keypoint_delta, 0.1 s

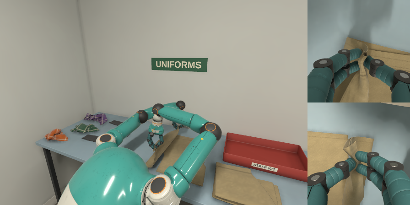R -13 565 876, -13 99 4, -94 -14 30, 0, tips 0 -12 145, 12 3 146, -12 2 146. L 179 637 1257, -3 93 36, 95 14 -28, 0, tips 0 14 144, 12 -3 146, -12 -4 146. Base. Camera 735, -1 32 95, 100 3 0

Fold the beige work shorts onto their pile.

R501500499499499500499499500t500531481i500477486m500477486 L501500500495499501504500498t500471484i500524486m500523486 B508478509
